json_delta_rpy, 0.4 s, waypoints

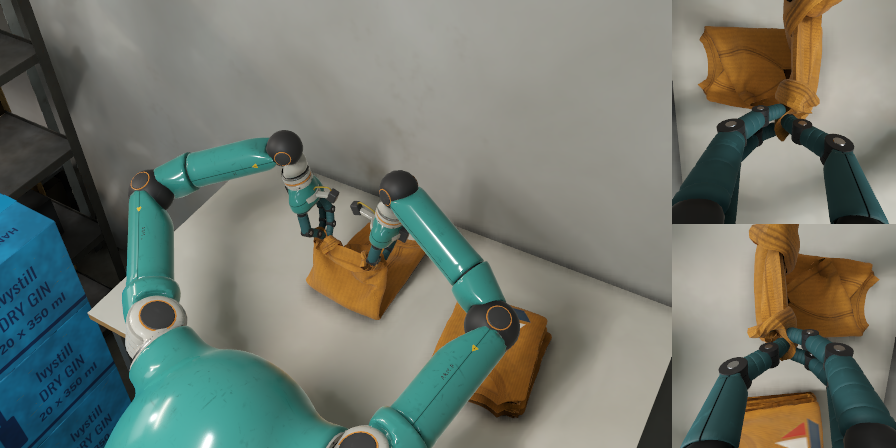R 532 49 160, 5 25 -97, 99 13 9, 0, tips 0 -2 144, 12 9 148, -12 11 144. L 525 189 161, 13 -23 -97, -99 -12 -10, 0, tips 0 5 144, 12 -6 147, -12 -12 145. Camera -362 -589 1327, 55 46 -70, 60 -80 -5

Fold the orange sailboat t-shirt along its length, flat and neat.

{"right": {"position": {"x": 41.3, "y": 3.1, "z": -19.5}, "rotation": {"roll": 0.0, "pitch": 1.3, "yaw": -0.2}, "thumb": {"thumb_x": 0.0, "thumb_y": 26.9, "thumb_z": -18.8}, "index": {"index_x": 0.0, "index_y": -27.9, "index_z": -14.9}, "middle": {"middle_x": 0.0, "middle_y": -16.8, "middle_z": -8.0}}, "left": {"position": {"x": 39.2, "y": 3.3, "z": -19.7}, "rotation": {"roll": 0.0, "pitch": 2.6, "yaw": 0.2}, "thumb": {"thumb_x": 0.0, "thumb_y": -24.9, "thumb_z": -16.0}, "index": {"index_x": 0.0, "index_y": 24.9, "index_z": -14.4}, "middle": {"middle_x": 0.0, "middle_y": 17.7, "middle_z": -8.8}}}
